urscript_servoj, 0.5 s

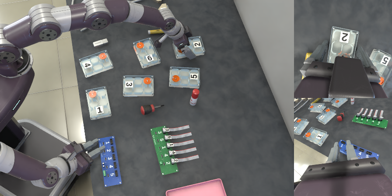R joints -17 7 85 53 95 45 41, 454 100 889, 22 81 -54, 97 -26 1, 24. L joints 47 71 11 42 7 27 -13, 525 670 824, 38 32 -87, 64 -77 0, 94. Torso joints 675. Camera 783 -156 2027, -22 39 -89, 87 49 1
servoj([-0.3013, 0.1303, 1.4820, 0.9292, 1.6667, 0.7901, 0.7213]) # right
rq_move(191) # right
servoj([0.8220, 1.2336, 0.1881, 0.7319, 0.1307, 0.4717, -0.2238]) # left
rq_move(0) # left
set_torso([0.675])

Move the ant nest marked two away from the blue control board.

servoj([-0.2858, 0.0637, 1.4709, 0.9874, 1.6309, 0.7965, 0.7528]) # right
rq_move(42) # right
servoj([0.8242, 1.0293, 0.2264, 0.8712, 0.1268, 0.4984, -0.2205]) # left
